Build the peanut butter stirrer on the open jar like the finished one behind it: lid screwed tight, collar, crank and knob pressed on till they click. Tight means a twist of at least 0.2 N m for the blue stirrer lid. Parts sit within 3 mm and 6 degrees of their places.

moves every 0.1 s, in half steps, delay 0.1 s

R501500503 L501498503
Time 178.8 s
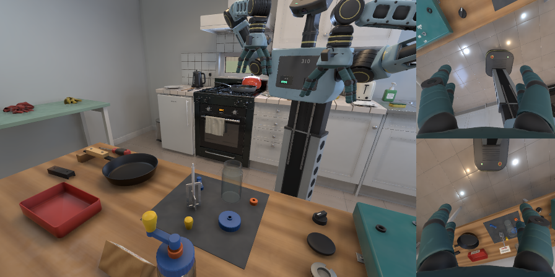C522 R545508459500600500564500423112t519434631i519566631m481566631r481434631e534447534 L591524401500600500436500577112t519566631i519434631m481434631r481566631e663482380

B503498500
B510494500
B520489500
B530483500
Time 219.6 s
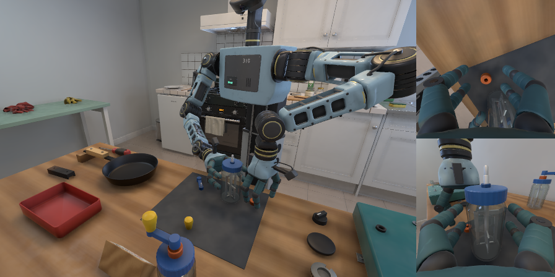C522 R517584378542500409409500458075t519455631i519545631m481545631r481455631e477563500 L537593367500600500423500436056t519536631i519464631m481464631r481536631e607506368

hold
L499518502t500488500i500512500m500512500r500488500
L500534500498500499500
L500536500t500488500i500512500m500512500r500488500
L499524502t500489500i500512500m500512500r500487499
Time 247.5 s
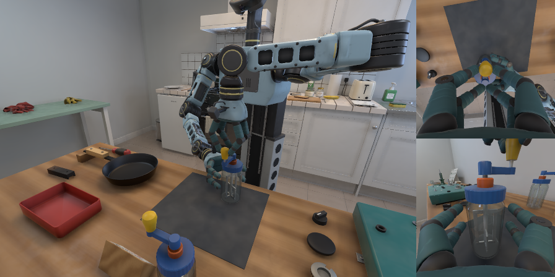C522 R516584378542500409409500458075t519455631i519545631m481545631r481455631e476563500 L513555371500600500419500559019t518518631i519482631m481492628r481509628e589493364

hold
hold
L501504503
L501508503
L501510503
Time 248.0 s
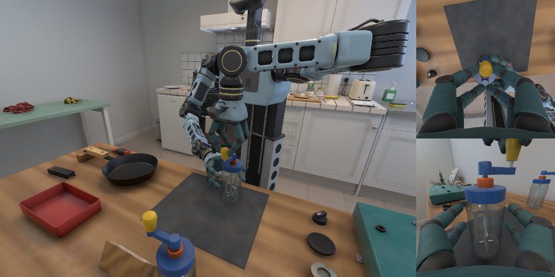C522 R516584379542500409409500458075t519455631i519545631m481545631r481455631e476563500 L513556371500600500419500559019t518518631i519482631m481492628r481509628e589494364

L501508503
hold
hold
hold
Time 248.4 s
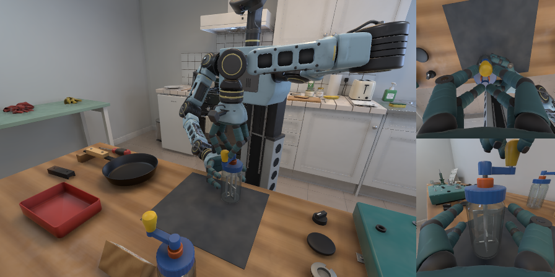C522 R516584379542500409409500458075t519455631i519545631m481545631r481455631e476563500 L513557371500600500419500559019t518518631i519482631m481492628r481508628e589494364

Lt500496499i500507498
Lt500499499i500502499
Lt500501500i500499500m500499500r500501500
L499494502t500503500i500497500m500497500r500503500
L501484503t500505500i500495500m500494500r500506500
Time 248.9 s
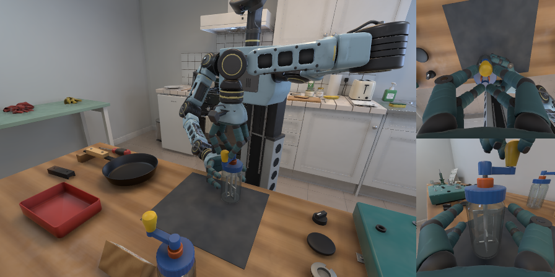C522 R516584379542500409409500458075t519455631i519545631m481545631r481455631e476563500 L513557371500600500419500559022t518519631i519481631m481491628r481509628e589494364

L500472504t500506500i500494500m500489502r500511502
L500470504t500503500i500497500m500489502r500511502
L501476503m500491502r500509502
L501484503m500494502r500506502
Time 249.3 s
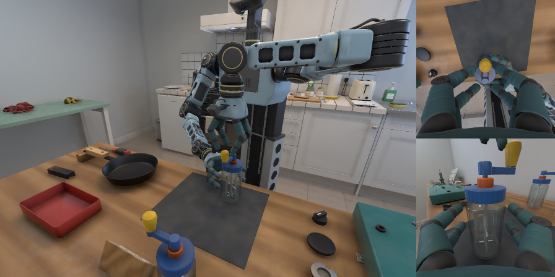C522 R516584379542500409409500458075t519455631i519545631m481545631r481455631e476563500 L513553371500600500419500559032t518524631i519476631m481480629r481520630e589493364

hold
Lm500497501
hold
Lr500501500
hold
Rt500506500i500495500m500495500r500505500 Lt500496500i500504500m500504500r500495500
L501500503r500495500
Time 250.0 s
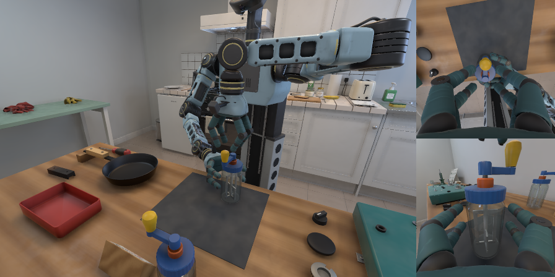C522 R516584379542500409409500458074t519455631i519545631m481545631r481455631e476563500 L513552371500600500419500559031t518524631i519476631m481476631r481524631e589493364

Rt500506500i500495500m500495500r500505500 L501502503t500496500i500504500m500504500r500495500
Rt500506500i500495500m500495500r500505500 Lt500496500i500504500m500504500r500495500
Rt500505500i500495500m500495500r500505500 L501502503t500496500i500504500m500504500r500495500
Rt500501500i500495500m500495500r500505500 Lt500496500i500504500m500504500r500495500
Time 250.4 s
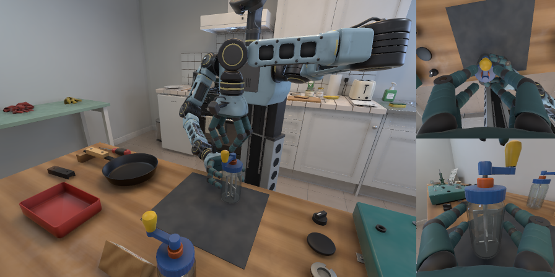C522 R516584379542500409409500458062t519462631i519540631m481540631r481461631e476563500 L513552371500600500419500559021t518518631i519481631m481481631r481518631e589493364

Ri500499500m500499500r500505500 L500502504t500496500i500504500m500504500r500495500
Rt500512499i500482498m500482498r500518498 Lt500496500i500504500m500504500r500495500
Rt500525494i500464490m500463490r500536490 Lt500496500i500504500m500504500r500495500
Rt500535489i500450480m500450480r500549479 Lt500496500i500504500m500504500r500495500
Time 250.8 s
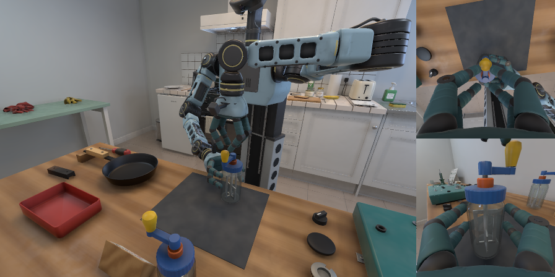C522 R516584379542500409409500458059t519463631i519538631m481538631r481463631e476563500 L513553371500600500419500559012t518514631i519486631m481485631r481512631e589493364

L499500502t500496500i500504500m500504500r500495500
Rt500532490r500547480 L499502502t500496500i500504500m500504500r500495500
L500508504t500496500i500504500m500504500r500496500
L502516505t500496500i500504500m500504500r500497500
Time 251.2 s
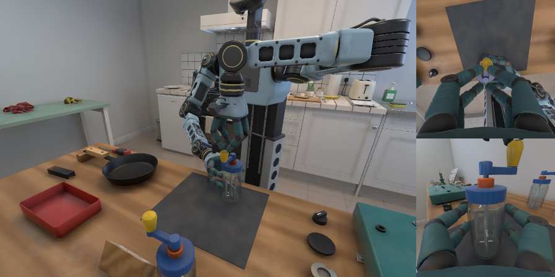C522 R516584378542500409409500458056t519465630i519537631m481537631r481465631e476563500 L513553371500600500419500559002t518509631i519490631m481490631r481506631e589493364

L505522507t500501500i500504500m500504500
L505530507t500496498i500508497m500507497r500492496
L505532507t500495498r500491496
Lm500507497
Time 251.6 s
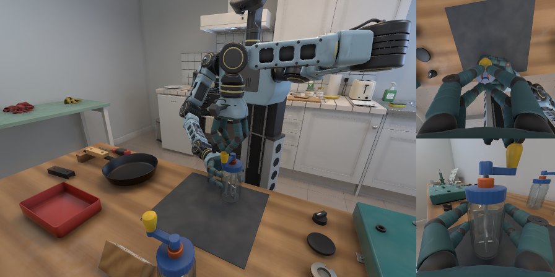C522 R516584379542500409409500458056t519465630i519537631m481537631r481465631e476562500 L513554372498600498419500559002t519509630i519491630m481492631r481505631e589494364

L504522506
L503508504
L502498501
L500488500
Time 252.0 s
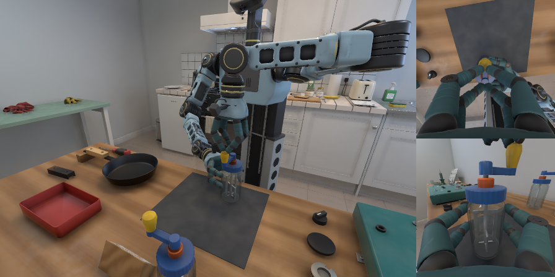C522 R516584379542500409409500458056t519465630i519537631m481537631r481465631e476563500 L513554372498600498419500559002t519508630i519490630m481492631r481504631e589494364

L500484500
hold
L501490503t500496498i500507497m500508496r500491496
Lt500495498i500508496m500510495r500490495
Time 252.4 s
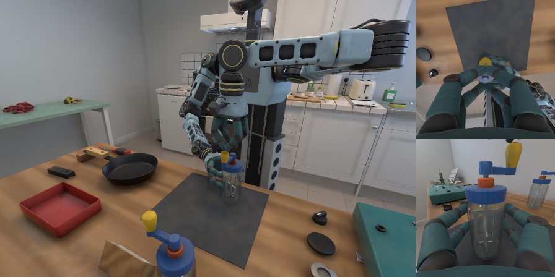C522 R516584379542500409409500458056t519465630i519537631m481537631r481465631e476563500 L513552371500600500419500559000t518506630i519493630m481492631r481504631e589493364

Lt500494498i500510496m500511495r500488495
Lt500494497i500511495m500512494r500487493
Rt500525494i500461488m500461488r500537488 L500496504
Rt500509499i500486498m500486498r500513498 L502476505t500505501i500499500m500500499r500500499
Rt500499500i500501500m500501500r500499500 L507454508t500526503i500476503m500477502r500525502e503484504
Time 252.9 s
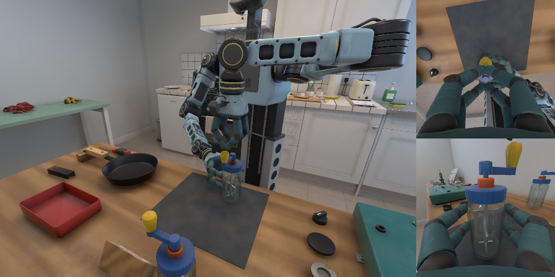C522 R516584379542500409409500458057t519465630i519538631m481538631r481464631e476563500 L513552371500600500419500559000t518505630i519494630m481492630r481504631e589493364

Rt500497500i500503500m500503500r500497500 L528438525t500540502i500460502m500461501r500543501e523480507
R499498506t500496500i500505500m500505500r500495500 L550436544t500536500i500462500m500463500r500541500
R494496522t500483500i500517500m500517500r500483500 L558446550t500521498r500526498
R485494540t500480500i500517500m500518500r500480500 L552462545r500512498
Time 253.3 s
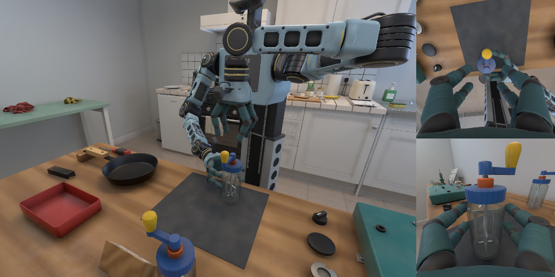C522 R516584379542500409409500458065t519460630i519542631m481542631r481460631e476562501 L518542375499600500419500559068t518544632i519459632m481459632r481541633e595490365

R472488567t500486500i500512500m500512500r500486500 L534478530
R461482585t500495500 Li500498500
R456474596e456492596
R458470595 L500498504
